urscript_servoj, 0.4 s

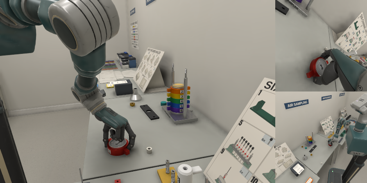R joints 46 76 -113 130 5 -86 131, 247 -346 18, -13 -13 -98, 66 -75 1, 68, tips 15 5 125, 24 88 125, 6 88 125, -10 41 63, -21 40 57. Torso joints 748. Base. Camera -11 -833 388, 56 77 -31, 80 -60 -5
servoj([0.7975, 1.3276, -1.9639, 2.2648, 0.0916, -1.5051, 2.2889])
rq_move(75)
set_thumb([0.015, 0.005, 0.125])
set_index([0.024, 0.088, 0.125])
set_middle([0.006, 0.088, 0.125])
set_ring([-0.010, 0.041, 0.063])
set_little([-0.021, 0.040, 0.057])
set_torso([0.748])
set_base([0.000, 0.000, 0.0000])

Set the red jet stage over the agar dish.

servoj([0.8041, 1.3399, -1.9578, 2.2820, 0.0974, -1.5119, 2.2781])
rq_move(114)
set_thumb([0.016, 0.026, 0.123])
set_index([0.023, 0.076, 0.125])
set_middle([0.006, 0.077, 0.124])
set_ring([-0.010, 0.041, 0.057])
set_little([-0.021, 0.041, 0.053])
